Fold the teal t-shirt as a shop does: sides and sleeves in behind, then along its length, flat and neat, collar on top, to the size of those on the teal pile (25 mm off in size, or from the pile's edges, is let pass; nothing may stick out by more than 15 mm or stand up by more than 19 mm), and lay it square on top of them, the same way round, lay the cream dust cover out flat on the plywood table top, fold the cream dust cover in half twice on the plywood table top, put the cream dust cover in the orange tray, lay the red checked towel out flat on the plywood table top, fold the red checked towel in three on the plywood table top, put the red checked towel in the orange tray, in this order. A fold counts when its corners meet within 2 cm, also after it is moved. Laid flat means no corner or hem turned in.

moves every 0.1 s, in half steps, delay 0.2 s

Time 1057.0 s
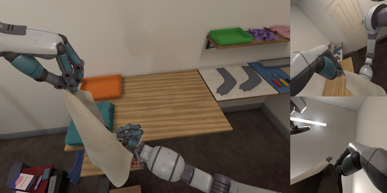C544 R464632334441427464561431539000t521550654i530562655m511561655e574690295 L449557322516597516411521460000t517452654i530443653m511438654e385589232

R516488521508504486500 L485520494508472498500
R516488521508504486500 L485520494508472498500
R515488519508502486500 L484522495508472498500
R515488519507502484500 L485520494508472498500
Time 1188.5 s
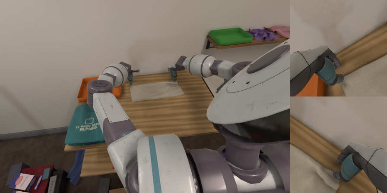C544 R548710520500600500490500600037t522529653i530587655m506587655e615621403 L452710514500600500511500401037t521470653i530413655m506413654e436619380

R515448489 L490452487500502500500e471466484
R515456485 L491456484
R514468483 L489468481
R513480479 L491480475
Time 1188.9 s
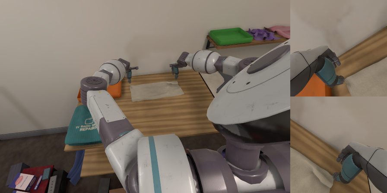C544 R551700518500600500489500599044t522526653i530590655m506590655e623615403 L450700512500600501510501401044t521474653i530410655m506410654e430612378

R513486474 L492486470
R516484471 L492484465
R514486464e542478490 L494484460
R514486460e542476490 L493486456
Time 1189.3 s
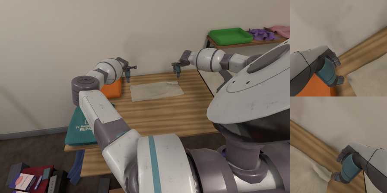C544 R554697513500600500489500599044t522526653i530590655m506591655e630612401 L449697506500600501510501401044t521474653i530410655m506410654e423608373

R514488455e544480489 L494490448
R515490453e548484484 L494490444497500499500
R515492446e548486484 L497490437
R514492444e548486483 L497490433
